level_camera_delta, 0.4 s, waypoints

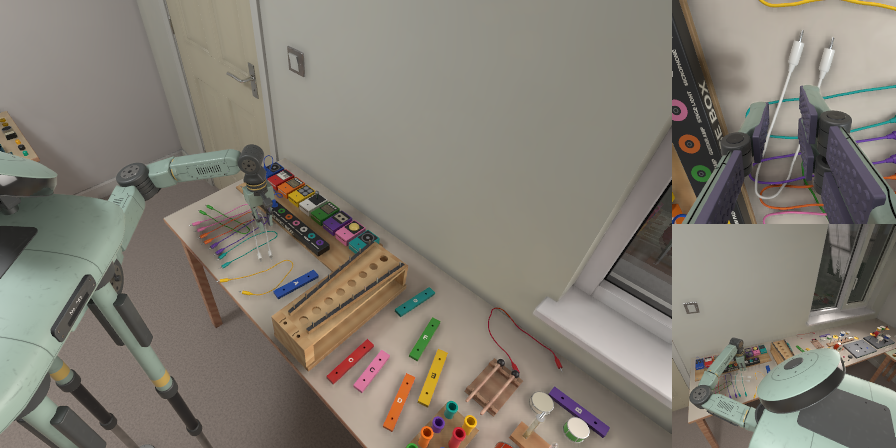R -245 990 1025, 5 100 -7, -85 1 -52, 22. Base. Camera 1108, -1 70 72, 100 1 0

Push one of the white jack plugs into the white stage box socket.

R509542459509529505500 B499500500
